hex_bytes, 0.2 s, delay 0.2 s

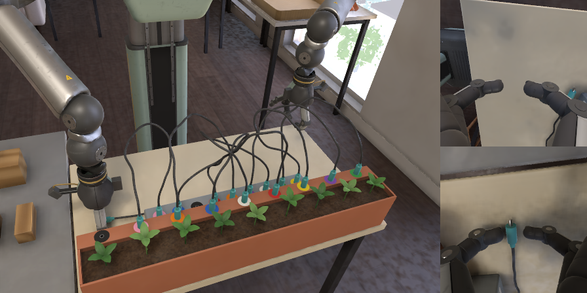R -243 704 537, -2 100 0, -32 -1 95, 23, tips 0 -22 129, 23 103 129, 0 19 131, -23 101 131. L 268 626 875, 0 100 1, 36 1 -93, 24, tips 0 22 129, 23 -102 129, 0 -20 130, -23 -102 129. Base. Camera 711, 4 64 77, 100 -7 0

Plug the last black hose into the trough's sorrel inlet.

7FD801844800800800D09800800800800800800800800800800800800800800800800800800CE6800800800800800800800800800800800800800800800
